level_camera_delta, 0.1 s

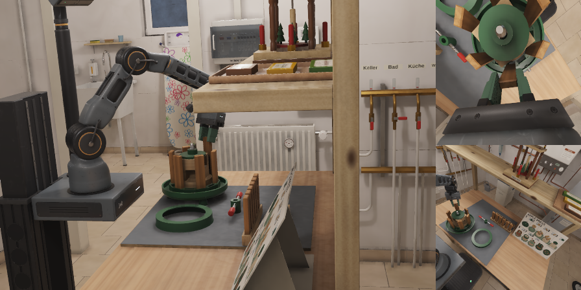R -65 443 2041, -23 94 -25, -76 -1 65, 30. Base. Camera 657, -1 22 97, 100 6 0

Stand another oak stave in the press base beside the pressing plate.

R497508498500500499490 B500500500
